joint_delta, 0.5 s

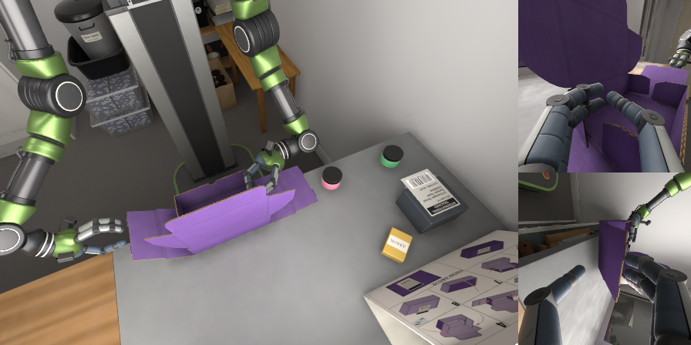R joints 39 11 62 27 -87 -136, 432 -307 82, 5 94 -35, -14 35 92, 55, tips 0 -37 146, 12 36 147, -12 36 147. L joints 15 6 39 82 -98 -50, 464 82 90, 68 -73 4, -73 -68 -6, 3, tips 0 12 145, 12 -11 146, -12 -7 145. Torso joints 725. Base. Camera 847 -5 753, -54 15 -83, 38 92 -8

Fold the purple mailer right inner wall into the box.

R502538389519535466499t500500500i500500500m500499500 L498509480502500486504t500501500i500500500m500496501 B500500500
